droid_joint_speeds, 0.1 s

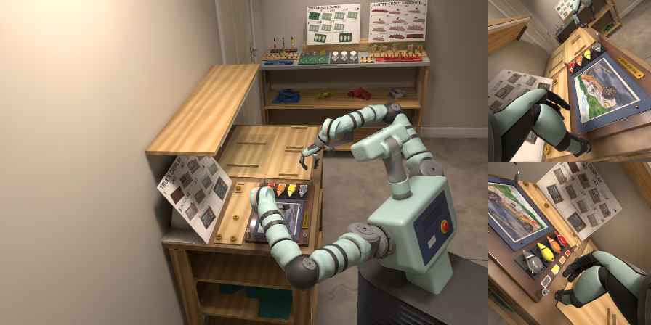R joints 140 60 -90 105 118 -76 65, 552 -34 122, -2 -8 -100, 84 55 -6, 24, tips 13 21 105, 20 57 105, 6 58 105. L joints 115 117 -73 119 138 -76 17, 479 340 110, 0 0 -100, -82 57 -1, 41, tips 13 -2 104, 12 -76 105, 5 -37 62. Torso joints 85. Base. Camera -357 1139 1085, 64 -56 -53, -70 -70 -10

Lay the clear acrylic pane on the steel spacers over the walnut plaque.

[-0.01, 0.01, 0.00, -0.01, 0.00, 0.01, -0.02, 0.70, 0.000, 0.000, 0.000, 0.000, 0.000, 0.000, 0.000, 0.000, 0.000, 0.00, -0.02, 0.00, -0.01, -0.01, 0.00, 0.01, 0.48, 0.000, 0.000, 0.000, 0.000, 0.000, 0.000, 0.000, 0.000, 0.000, 0.000, 0.075, -0.106, 0.15]
